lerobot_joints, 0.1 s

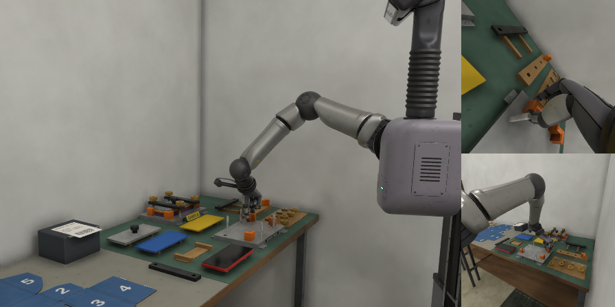R joints 119 39 18 88 97 72 -33, 461 -377 888, -1 0 -100, -38 -92 1, 11, tips 13 22 104, 13 53 106, 6 38 53, -8 36 47. Torso joints 808. Base. Camera 361 1003 1307, 12 -98 -15, -99 -13 2
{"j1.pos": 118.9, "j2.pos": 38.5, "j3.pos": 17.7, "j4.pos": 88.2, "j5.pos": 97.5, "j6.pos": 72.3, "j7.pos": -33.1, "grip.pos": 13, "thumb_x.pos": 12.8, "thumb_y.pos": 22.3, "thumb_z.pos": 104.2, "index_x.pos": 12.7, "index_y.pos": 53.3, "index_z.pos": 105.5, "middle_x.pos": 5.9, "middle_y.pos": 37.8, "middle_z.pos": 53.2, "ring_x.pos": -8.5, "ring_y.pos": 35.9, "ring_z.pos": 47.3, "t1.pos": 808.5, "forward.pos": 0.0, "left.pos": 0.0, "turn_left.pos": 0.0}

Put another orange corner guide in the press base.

{"j1.pos": 118.9, "j2.pos": 38.5, "j3.pos": 17.7, "j4.pos": 88.2, "j5.pos": 97.5, "j6.pos": 72.3, "j7.pos": -33.1, "grip.pos": 0, "thumb_x.pos": 12.8, "thumb_y.pos": 26.3, "thumb_z.pos": 103.2, "index_x.pos": 12.7, "index_y.pos": 48.3, "index_z.pos": 104.5, "middle_x.pos": 5.8, "middle_y.pos": 37.8, "middle_z.pos": 53.2, "ring_x.pos": -8.4, "ring_y.pos": 35.2, "ring_z.pos": 47.9, "t1.pos": 808.5, "forward.pos": -0.1, "left.pos": -0.1, "turn_left.pos": 0.0}
